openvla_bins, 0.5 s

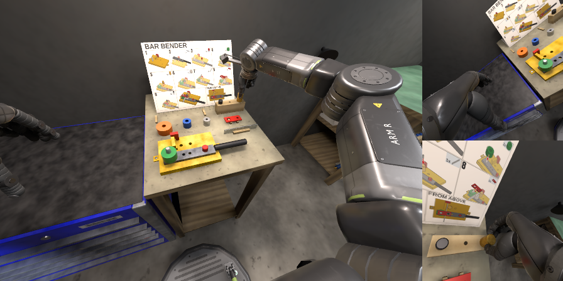R 144 -231 687, -4 68 73, 23 -71 67, 21, tips 15 26 124, 24 62 126, 6 63 125, -9 40 63, -21 39 57. L -306 31 245, -3 68 74, 29 71 -64, 96, tips 15 13 123, 21 -106 124, 4 -106 125, -12 -107 121, -28 -103 103. Base. Head -17 40. Camera 433, 4 -68 -73

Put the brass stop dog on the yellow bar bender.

128 121 119 128 128 128 17 128 128 128 128 128 128 128 128 128 128 128 126 128 128 126 128 128 128 128 128 128 255 128 128 128 128 128 128 128 128 128 128 128 128 128 128 128 128 128 128 128 128
